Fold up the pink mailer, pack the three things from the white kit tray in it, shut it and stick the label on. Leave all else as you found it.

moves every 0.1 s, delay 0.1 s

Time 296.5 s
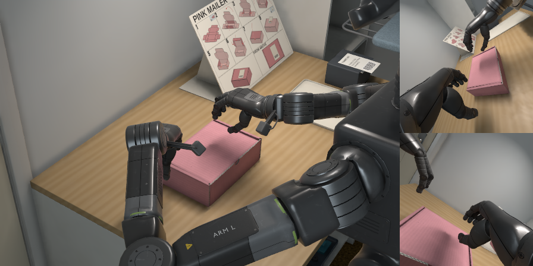C536 R521720564458585531431448550036t515522624i521572625m504573625r487573621l473575609e612720589 L489722524502597524483524404073t515498625i521409625m504410625r488409622l473408608e488694418

L499487441508488497500
R501499500 L499489454506491498500
L500494476
L500498494
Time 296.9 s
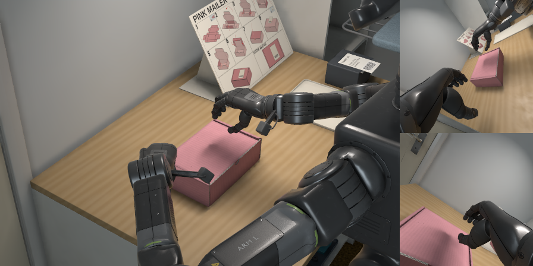C536 R521720564458585531431447550036t515522624i521572625m504573625r487573621l473575609e612720589 L488717504500594534498534406073t515498625i521409625m504410625r488409622l473409608e500680391

hold
hold
hold
hold
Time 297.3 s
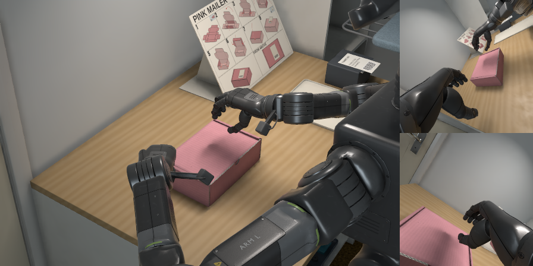C536 R521720564458585531431448550036t515522624i521572625m504573625r487573621l473575609e612720588 L488717504501594534498534406073t515498625i521409625m504410625r488409622l473409608e502678389

hold
L502500501
hold
hold
L501499500
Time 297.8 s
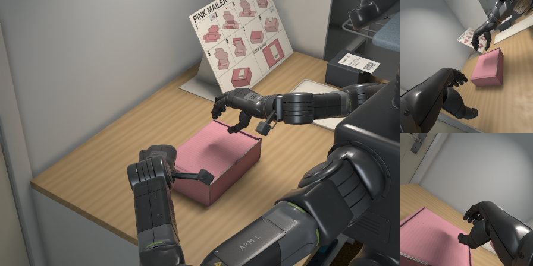C536 R521720564458585531431448550036t515522624i521572625m504573625r487573621l473575609e612720588 L488718504501594534498534406073t515498625i521409625m504410625r488409622l473409608e501678389

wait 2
Rt500496501i500505501m500502500r500499500
Rt500486502i501513502m500510501r501488495l501494499
Rt500475501i502525501m501522502r502474478l504477491
Rt501474499i502525499m502528500r502470459l506464469
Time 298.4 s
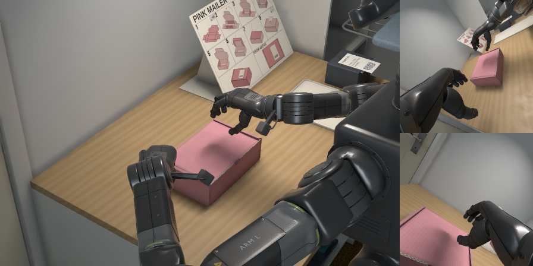C536 R521720564458585531431448550053t515513626i521582627m504579626r488565618l474571608e612720588 L488718504501594534498534406073t515498625i521409625m504410625r488409622l473409608e502678389

Rt500480497m502523499r501481455l504471459
Ri501509497m501513498r501493472l501488465
Rl500501482
Rr500500498l500501493
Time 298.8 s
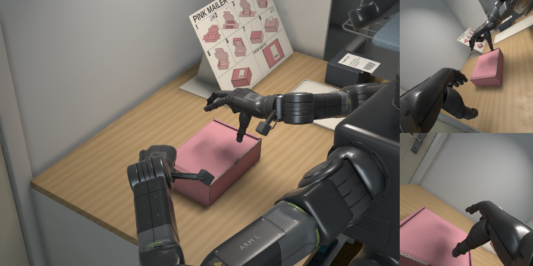C536 R521720564458585531431448550096t515489623i523602626m506606626r490540571l478538565e612720588 L488718504501594534498534406073t515498625i521409625m504410625r488409622l473409608e502678389

Rr500501496l501501496
Re501511492
Rr500500498e503522484
R501499500500500501500r500500499e503527477
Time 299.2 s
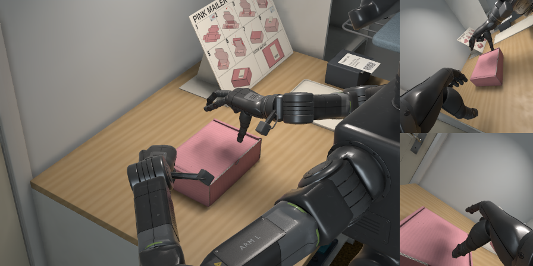C536 R521720564458585531431448550096t515488623i523602626m506606625r490540567l479539560e612721588 L488718504501594534498534406073t515498625i521409625m504410625r488409622l473409608e502678389

Re503526475
Re502519481
hold
hold
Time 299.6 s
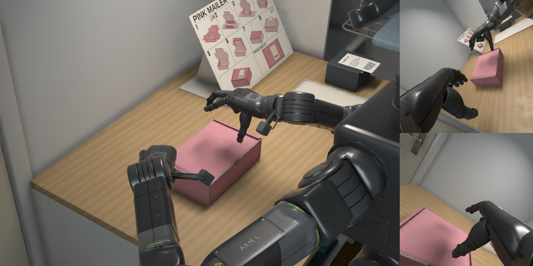C536 R521720564457585531431447550096t515488623i523602626m506606625r490540567l479539560e614731579 L488718504501594534498534406073t515498625i521409625m504410625r488409622l473409608e502679389

hold
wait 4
R513500519497502496500t500505502i500501500m500499500
R526501537494504492500t500511502i500496500m500493500
R534502549492506490500t500515501i500491500m500488500
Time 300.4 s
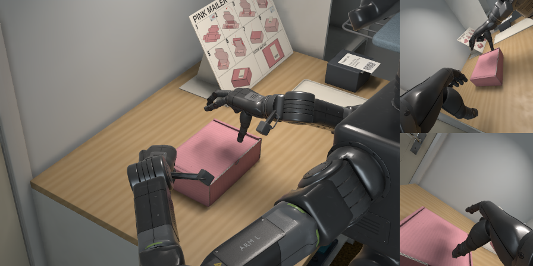C536 R522720566459586530431449551096t515489623i523602626m506606625r490540567l479539560e615731580 L488718504501594534498534406073t515498625i521409625m504410625r488409622l473409608e502679389

R534502548491505491500t500511500i501490500m500488500e532487521
R534502545492505491500i501491500m500488500e532485520
R536501542492505491500i500490500m500488500e534484517
R541501538493505492500t500502498i500490500m500488500e538485513
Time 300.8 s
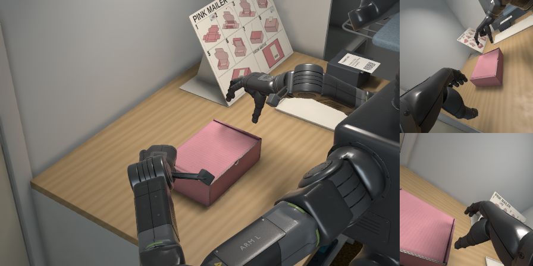C536 R535722585473593523429464561072t515504626i524591626m506592625r490540567l479539560e628726588 L489718504501594534498534406073t515498625i521409625m504410625r488409622l473409608e501679389

R546501535493505492500t500508500i500491500m500488500e542484512
R548502532493505492500t500511500i500490500m500488500
R548501531493505493500t500511500i500488500m500488500
R548502531493504493500t500510500i500494500m501495500
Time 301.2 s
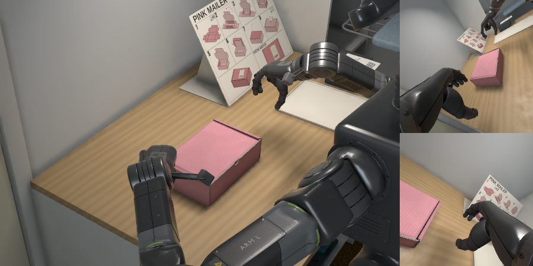C536 R553723599485598515430479569052t515510625i524578626m506577626r490540567l479539560e644720593 L488718504501594534498534406073t515498625i521409625m504410625r488409622l473409608e502679389

R548502531493504493500t500510500i500495500m501496500
R550502528t500501499i500496499m500497499r500500499
R551502524t501506499i499493499m500494499r500500498l500500499
R546502519t500503500i500499500m499500500r500500499l500499500e564453488
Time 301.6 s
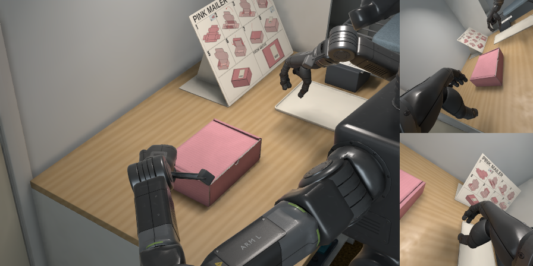C536 R572724611493600507433491574033t515521624i524570626m507569625r490540566l479539560e664711594 L488718504501594534498534406073t515498625i521409625m504410625r488409622l473409608e502679389

R538501515501500501500t500505500i500499500m500499500l500500499e551461485
R534501514501500501500t500501500i500503500m500503500r500500501l500500501e535491478
R538502516501499501500i500502500e524526466
R547503521502500501500e521538458
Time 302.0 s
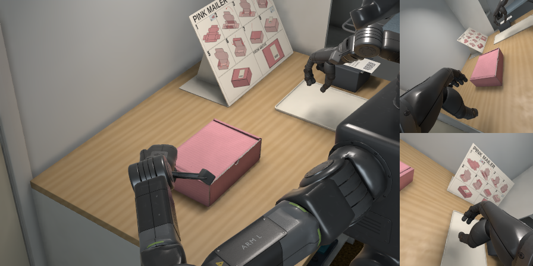C536 R588724618492599508433489573027t515525624i524567625m506567625r490540566l479539559e685698588 L489717504500594534498534406073t515498625i521409625m504410625r488409622l473409608e502678389

R552503527504499504500
R551503530507497506500
R550502533509496508500
R549503533510496508500
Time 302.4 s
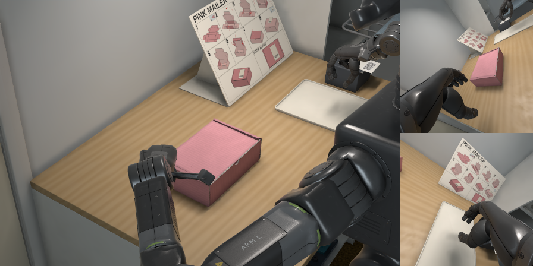C536 R607726628486598512431482571030t515524624i523569625m506569625r490540566l478539560e693713570 L489717504500594534498534406073t515498625i521409625m504410625r488409622l473409608e502679389

R548504532510496508500
R548504532510495509500
R548503532510495510500
R548504533510494511500
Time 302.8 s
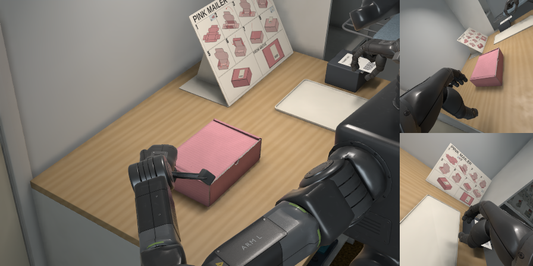C536 R626727641473594523431465563030t515524624i523569625m506569625r490540566l478539560e695720557 L489717504500594534498534406073t515498625i521409625m504410625r488409622l473409608e502679389

R548504533511494512500
R546505532511494512500
R540507530510495511500
R532512528508495509500
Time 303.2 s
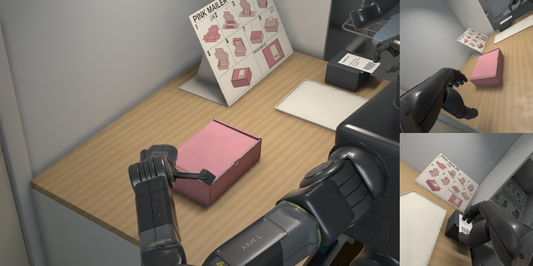C536 R644728655456584532434445551030t515524624i523569625m506569625r490540566l478539560e691725557 L489717504500594534498534406073t515498625i521409625m504410625r488409622l473409608e502679389

R513522522505497505500
R497530516
R490524508
hold
